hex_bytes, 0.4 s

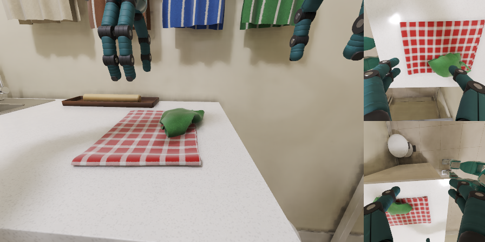R 180 -19 217, 0 100 1, -10 1 -99, 100, tips 0 -59 145, 12 58 147, -12 58 147. L -83 5 302, 1 100 6, 10 -6 99, 101, tips 0 60 145, 12 -58 146, -12 -58 147. Base. Head 6 20. Camera 1077, 0 34 94, 100 0 0

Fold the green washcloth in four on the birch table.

80080080080080080034380080080080080080080080080073D9F98ED76E80780032B800800800800800800800800800800800800800800
